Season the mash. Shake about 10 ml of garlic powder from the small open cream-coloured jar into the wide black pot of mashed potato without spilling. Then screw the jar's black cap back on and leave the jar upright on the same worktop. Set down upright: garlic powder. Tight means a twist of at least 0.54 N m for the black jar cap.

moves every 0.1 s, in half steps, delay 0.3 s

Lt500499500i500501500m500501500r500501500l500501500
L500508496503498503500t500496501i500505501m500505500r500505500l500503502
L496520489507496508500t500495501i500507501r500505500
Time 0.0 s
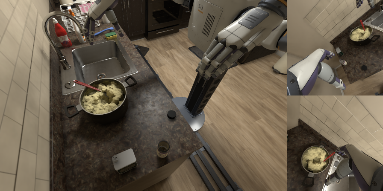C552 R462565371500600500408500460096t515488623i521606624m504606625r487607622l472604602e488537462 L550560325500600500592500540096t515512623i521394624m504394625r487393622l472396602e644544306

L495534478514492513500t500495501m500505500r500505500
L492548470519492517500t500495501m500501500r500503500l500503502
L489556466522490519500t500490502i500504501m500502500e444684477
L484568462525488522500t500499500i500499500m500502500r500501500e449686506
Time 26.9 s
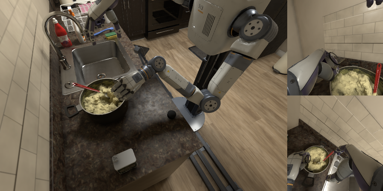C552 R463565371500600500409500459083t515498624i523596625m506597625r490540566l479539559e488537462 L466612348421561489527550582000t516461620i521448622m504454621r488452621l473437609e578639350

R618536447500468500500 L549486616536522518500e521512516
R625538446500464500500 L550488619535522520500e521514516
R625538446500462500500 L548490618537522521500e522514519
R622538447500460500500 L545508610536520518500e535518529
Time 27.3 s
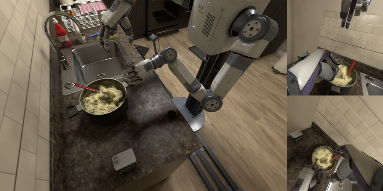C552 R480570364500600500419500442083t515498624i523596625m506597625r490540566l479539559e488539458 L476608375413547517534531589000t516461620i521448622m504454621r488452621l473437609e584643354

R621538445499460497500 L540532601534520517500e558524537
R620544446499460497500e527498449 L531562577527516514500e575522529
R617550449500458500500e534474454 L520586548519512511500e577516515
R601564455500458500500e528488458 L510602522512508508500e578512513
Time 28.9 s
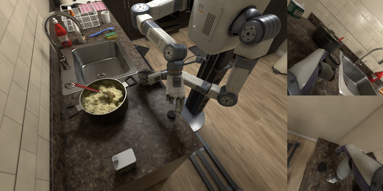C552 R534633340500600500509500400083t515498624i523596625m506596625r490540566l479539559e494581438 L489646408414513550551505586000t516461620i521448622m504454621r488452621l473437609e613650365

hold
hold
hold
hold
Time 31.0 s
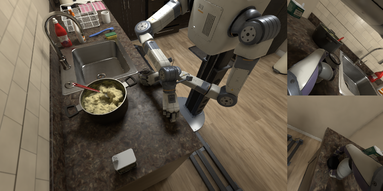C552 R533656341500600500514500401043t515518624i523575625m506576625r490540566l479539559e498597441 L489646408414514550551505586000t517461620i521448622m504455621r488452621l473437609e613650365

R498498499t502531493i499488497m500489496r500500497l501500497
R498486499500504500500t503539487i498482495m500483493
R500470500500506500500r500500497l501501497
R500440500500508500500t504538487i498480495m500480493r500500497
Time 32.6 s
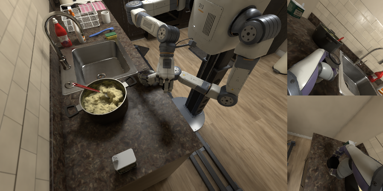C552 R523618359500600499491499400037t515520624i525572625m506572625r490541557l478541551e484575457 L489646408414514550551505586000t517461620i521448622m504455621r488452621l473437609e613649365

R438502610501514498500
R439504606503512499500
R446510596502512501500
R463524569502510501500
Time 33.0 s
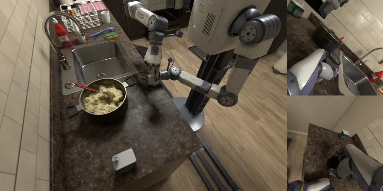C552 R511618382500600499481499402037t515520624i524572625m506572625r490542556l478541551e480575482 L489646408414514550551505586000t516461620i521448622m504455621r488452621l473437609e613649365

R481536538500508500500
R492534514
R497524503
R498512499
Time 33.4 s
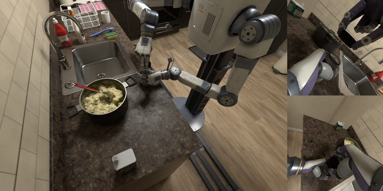C552 R500620401500600499472499404036t515520624i524572625m506572625r490542556l478541551e482575504 L489646408414514550551505586000t516461620i521448622m504455621r488452621l473437609e613649365

hold
hold
hold
hold
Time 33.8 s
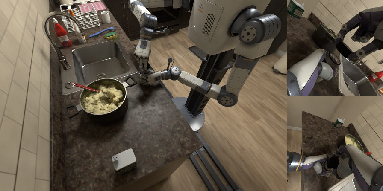C552 R499625402500600499471499404037t515520624i524572625m506572625r490542556l478541551e483578507 L489646408414514550551505586000t516461620i521448622m504455621r488452621l473437609e613649365

hold
R499502502
R499504502
R499506502
R500508500
R500510500
R500512500
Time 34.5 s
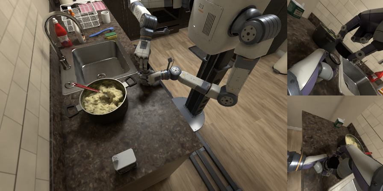C552 R499626403500600499471499404037t515520624i524572625m506572625r490542556l478541551e484578507 L489646408414514550551505586000t516461620i521448622m504455621r488452621l473437609e613649365

R498512499t505538486r499501499
R498510499
R498510499
R500510500
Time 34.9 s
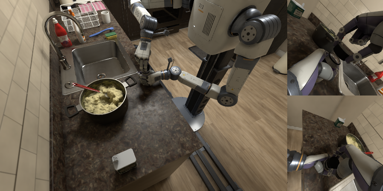C552 R499628403500600500471500404037t516520624i524572625m506572625r490542556l478541551e484579507 L489646408414514550551505586000t516461620i521448622m504455621r488452621l473437609e613649365

R500512500
R500510500
hold
R500500500 L500500500
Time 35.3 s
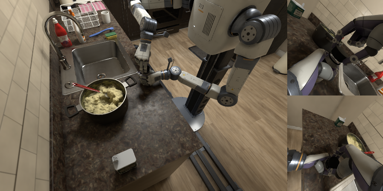C552 R499630403500600500471500404037t517520624i524572625m506572625r490543556l478542551e484580507 L489646408414514550551505586000t516461620i521448622m504455621r488452621l473437609e613649365

hold
hold
hold
hold
hold
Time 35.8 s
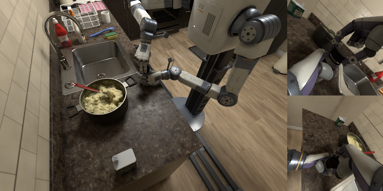C552 R499630403500600500471500404037t517520624i524572625m506572625r490543556l478542551e484581507 L489646408414513550551505586000t516461620i521448622m504455621r488452621l473437609e613649365

R500502500500504500500t502538486
R500502500500528500500
R500504500503556499500
R500504500503580499500
R500504500500594500500
R500504500500600500500
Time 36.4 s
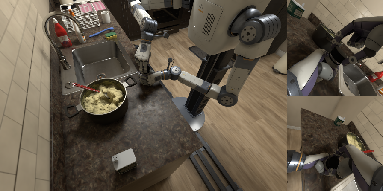C552 R499630403500600500465500407037t516520624i524572625m506572625r490543556l478542551e484581506 L489646408414513550551505586000t516461620i521448622m504455621r488452621l473437609e613649365

R500504500502602501500
R501504498502600501500
R501504498502602501500
R501504498503600499500
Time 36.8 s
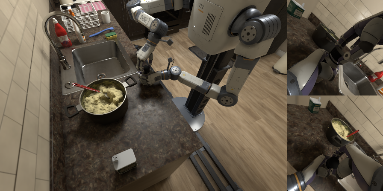C552 R499630403501600499413500450037t515520624i524572625m506572625r490543556l478542551e483588488 L489646408414513550551505586000t516461620i521448622m504455621r488452621l473437609e613649365

R500504500503602499500
R500504500502604501500
R500502500503602499500
R500502500503602499500t507538486
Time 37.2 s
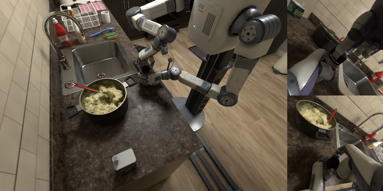C552 R499630403501600499400501508037t514520624i524572625m506573625r490543556l478542551e483587473 L489646408414513550551505586000t516461620i521448622m504455621r488452621l473437609e614649365

R498504499501602498500
R500504500501602498500
R498502499501602498500
R498502499501602498500
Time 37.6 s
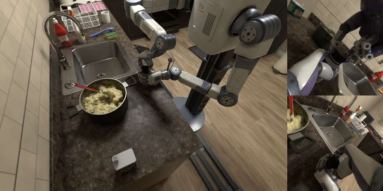C552 R499630403500600500436500577037t514520624i524572625m506572625r490543556l478542551e484568455 L489646408414513550551505586000t516461620i521448622m504455621r488452621l473437609e613649365

R499502497500600500500
R498504499500600500500
R498502499498600499500
R498502499499602497500
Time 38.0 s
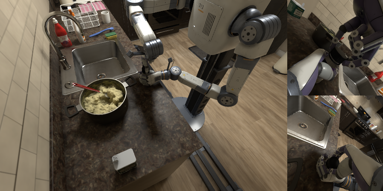C552 R499631403500600500500500600037t515520624i524572625m506572625r490543556l478542551e485570454 L489646408415513550551505586000t516461620i521448622m504455621r488452621l473437609e613649365

R498504499499600497500
R498504499500602500500
R498504499500600500500
R498502499498598499500
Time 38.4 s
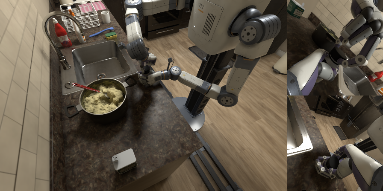C552 R499631403500600500564500577037t516520624i524572625m506572625r490543556l478542551e483574461 L489646408415513550551505586000t516461620i521448622m504455621r488452621l473437609e613649365

R497502501498586499500
R497504501498574499500
R498504499498558499500
R498504499498546499500
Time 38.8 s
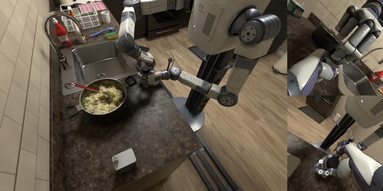C552 R499631402500600500598500520037t516520624i524572625m506572625r490543556l478542551e481577475 L489646408415513550551505586000t516461620i521448622m504455621r488452621l473437609e613649365

R498502499498538499500
R498502499500534500500t511538486
R497504497499532502500
R497504497499530502500t515538486
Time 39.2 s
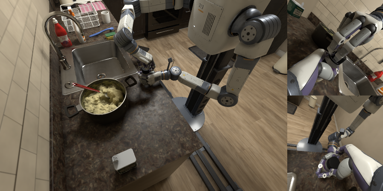C552 R499631403500600500598500482036t510521624i525571625m507573625r490543556l478542551e480578484 L489646408415513551552505585000t516461620i521448622m504455621r488452621l473437609e613649364

R496502498497524501500
R496502498497518501500
R496504498499514502500t517538485
R497504497500512500500
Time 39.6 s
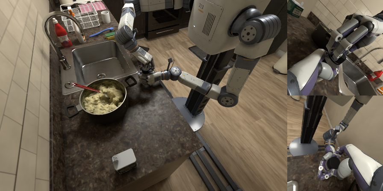C552 R499631403500600501594500465036t509521624i525571625m507573625r490543556l478542551e480577488 L489646408415513552552505585000t516460620i521448622m504455621r488452621l473437609e613649364

R497504497500512500500t519538485m498479492 Lt500475489r500501499l501503499
R496504498499514502500
R496502498499514502500t520538485i495480494
R496502498499514502500 L500502500498494499500t501475489l500501500
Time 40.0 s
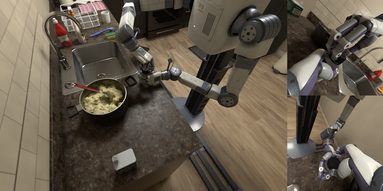C552 R499631403500600500591500458036t509521624i525571625m508574625r490543556l478542551e480577490 L489646408416513552553505585000t516460620i521448622m504455621r488452621l473437609e613649364

R500500500500500500500t521539485 L500500500500500500500
hold
hold
hold
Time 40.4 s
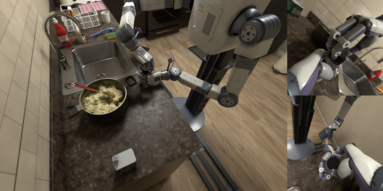C552 R500631403500600500588500452036t509521624i525571625m507573625r490543556l478542551e481577491 L489646408416513552553504584000t515460620i521448622m504455621r488452620l473438609e613649363

hold
Rt514534488i497483495m498482494 Lt502478491i499510496m500501500l500501500
Rt508515497i498493498m499492498 Lt501491497i500504499r500501500
Rt500499500i500501500m500501500 Lt500501500i500499500m500499500r500499500l500499500
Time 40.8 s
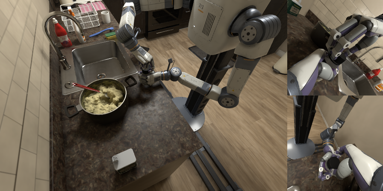C552 R500631403500600500590500455036t511521624i524571625m507573625r490543556l478542551e481577491 L489645408417513554555504583000t515460620i521449622m504455621r488452620l473437609e613649363

Rt501497500i500503500m501503500 Lt500502500i501497500m500497500r500497500l500497500
Rt502496500i500505500m501504500 Lt499503500i500496500m500494500r500496500l500496500
Rt504486500i499514500m500513500r500499504l500499503 Lt499515502i500483502m499480502r498475501l500488500
Rt504478500i499524500m500523500 Lt499533503i500470503m499467504r500469502l498477500
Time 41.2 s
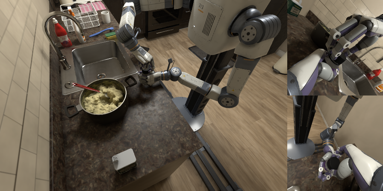C552 R500631403501600500589500455040t509519624i525572625m506575625r490543556l478542551e481577491 L489645408416513553554504584000t516464621i521446622m504454621r488452620l473436609e613649363

Rt503483500i499518500m500516500r500498507l501498506 Lt500542502i500456501m500464505r500464502l498473497
Rt502492500l501499503 Lt501525501i500470500m501467502r501477501l500480496
Ri500501500r500501503 Lt500512500i500486500m501478500r500481499l502490497
Rr500500502l500500502 Lr500488499l501496498
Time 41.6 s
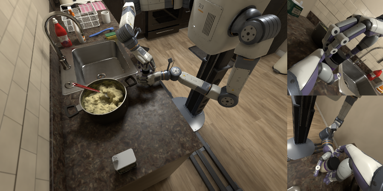C552 R500631403500600500589500454076t513501624i524593626m507593626r490542559l478540553e481577491 L489646408416513552553504585049t515488624i521421625m503427624r487424622l471417610e613649364

Rr500500502 Lt500501500l500497498
Rr500499502
Rl501500502
hold
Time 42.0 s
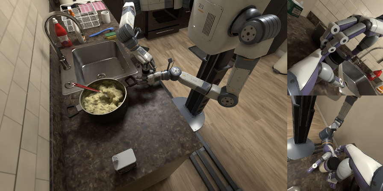C552 R500631403500600500589500454084t515497624i524596626m507596626r490541565l478539558e481577491 L489646408416513552553505585093t515507624i521399626m504399625r488399622l473403606e613649364

Rr500500501
hold
R500494500
R500486500
R500470500
R500454500
R500440500
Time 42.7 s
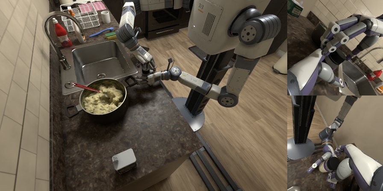C552 R500630403500600500589500454084t515497624i524596626m507596626r490540566l479539560e481577491 L489645408416513552553504585093t515507624i521399626m504399625r488398622l473403606e613649364

R500436500
R500434500
R500440500
R501454498
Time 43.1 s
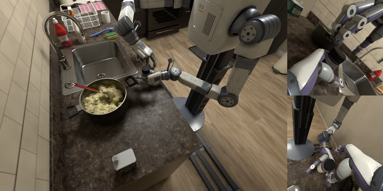C552 R500619403500600500589500454084t515497624i524596626m507596626r490540566l479539560e480572492 L489645408416513552553505585093t515507624i521399626m504399625r488398622l473403606e613649364

R501470498
R498484499 L503500497
L510500493
R500500500 L521500487
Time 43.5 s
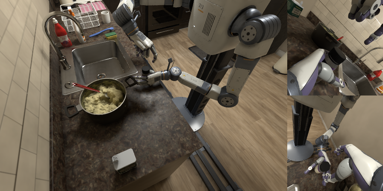C552 R500609403500600500589500454084t515497624i524596626m507596626r490540566l479539560e480567491 L489645408416513552553505585093t515507624i521399626m504399625r488398622l473403606e613649364

L532498482
L544498476
L549496474
L550494472e546482466
